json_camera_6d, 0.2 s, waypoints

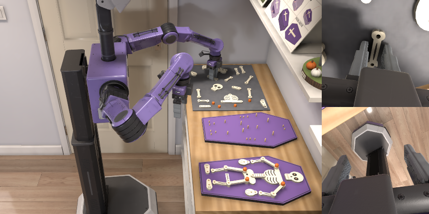R 81 3 1455, 1 81 59, -29 56 -77, 94. L 321 -189 2162, 1 81 59, -64 46 -62, 26. Base. Camera 1146, -1 -81 -59
{"right": {"position": [0.081, 0.003, 1.455], "rotation": [0.956, 0.163, -0.244, -0.293, 0.564, -0.772], "gripper": 0.094}, "left": {"position": [0.321, -0.189, 2.162], "rotation": [0.768, 0.370, -0.524, -0.641, 0.455, -0.618], "gripper": 0.026}, "base": [0.000, 0.000, 0.000]}

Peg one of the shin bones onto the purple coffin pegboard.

{"right": {"position": [0.081, 0.003, 1.455], "rotation": [0.956, 0.163, -0.244, -0.293, 0.564, -0.772], "gripper": 0.094}, "left": {"position": [0.321, -0.187, 2.165], "rotation": [0.773, 0.366, -0.518, -0.634, 0.459, -0.623], "gripper": 0.000}, "base": [0.000, 0.000, 0.000]}
